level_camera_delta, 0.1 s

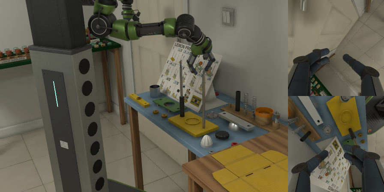R 218 473 1472, 1 95 31, -98 7 -17, 36, tips 0 -27 145, 12 26 146, -12 26 147. L -87 421 2224, 26 88 40, -48 48 -73, 32, tips 0 25 146, 12 -24 146, -12 -24 146. Base. Camera 732, -2 37 93, 100 7 0

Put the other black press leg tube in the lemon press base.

R566518528504502504500t500500500i500499500m500500500 L501500500500500500501t500500500i500500500m500500500 B500500500
